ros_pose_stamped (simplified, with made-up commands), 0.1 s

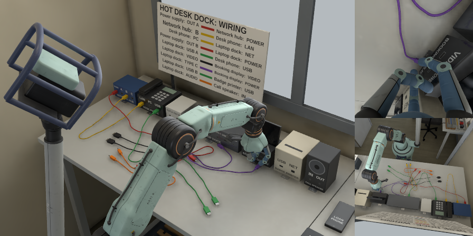R 613 -80 42, 12 0 -99, 99 -4 12, 29, tips 0 28 102, 16 10 146, -17 10 147. Base. Camera -501 -759 1179, 59 56 -58, 65 -76 -7
pose: {position: {x: 0.6132, y: -0.0801, z: 0.0416}, orientation: {x: 0.719, y: 0.693, z: 0.041, w: 0.042}}
gripper: {position: 0.0286}
thumb: {thumb_x: 0.0000, thumb_y: 0.0285, thumb_z: 0.1022}
index: {index_x: 0.0163, index_y: 0.0097, index_z: 0.1465}
middle: {middle_x: -0.0168, middle_y: 0.0098, middle_z: 0.1468}
base: {forward: 0.0000, left: 0.0000, turn_left: 0.000}

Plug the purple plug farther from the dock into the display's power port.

pose: {position: {x: 0.6163, y: -0.0804, z: 0.0315}, orientation: {x: 0.703, y: 0.709, z: 0.034, w: 0.037}}
gripper: {position: 0.0285}
thumb: {thumb_x: 0.0000, thumb_y: 0.0284, thumb_z: 0.1017}
index: {index_x: 0.0166, index_y: 0.0099, index_z: 0.1466}
middle: {middle_x: -0.0169, middle_y: 0.0098, middle_z: 0.1467}
base: {forward: 0.0000, left: 0.0001, turn_left: 0.000}
